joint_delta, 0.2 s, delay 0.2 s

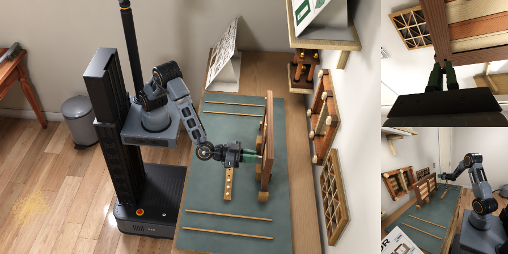R joints 49 29 104 -59 -60 -141, 543 -351 253, 100 -3 -2, 3 100 1, 11. Torso joints 502. Base. Camera 459 -1241 1322, -12 69 -72, 99 14 -3

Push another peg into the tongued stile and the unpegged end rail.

R501512483490484498495 B500500500
